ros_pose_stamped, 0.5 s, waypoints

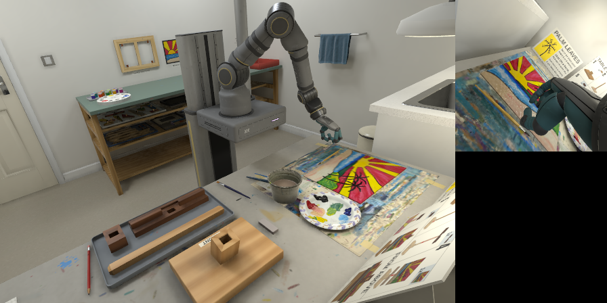R 361 237 74, 1 -1 -100, 100 8 1, 5, tips 14 27 91, 15 52 91, 5 37 62. Base. Camera 895 -626 551, -74 50 -45, 59 80 -10
pose: {position: {x: 0.3607, y: 0.2368, z: 0.0741}, orientation: {x: 0.678, y: 0.735, z: 0.000, w: 0.006}}
gripper: {position: 0.0049}
thumb: {thumb_x: 0.0142, thumb_y: 0.0267, thumb_z: 0.0905}
index: {index_x: 0.0151, index_y: 0.0518, index_z: 0.0912}
middle: {middle_x: 0.0053, middle_y: 0.0366, middle_z: 0.0623}
base: {forward: 0.0000, left: 0.0000, turn_left: 0.000}

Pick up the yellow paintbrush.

pose: {position: {x: 0.3556, y: 0.2401, z: -0.0020}, orientation: {x: 0.679, y: 0.734, z: 0.000, w: 0.000}}
gripper: {position: 0.0048}
thumb: {thumb_x: 0.0143, thumb_y: 0.0266, thumb_z: 0.0905}
index: {index_x: 0.0150, index_y: 0.0520, index_z: 0.0913}
middle: {middle_x: 0.0053, middle_y: 0.0369, middle_z: 0.0626}
base: {forward: 0.0001, left: -0.0002, turn_left: -0.001}
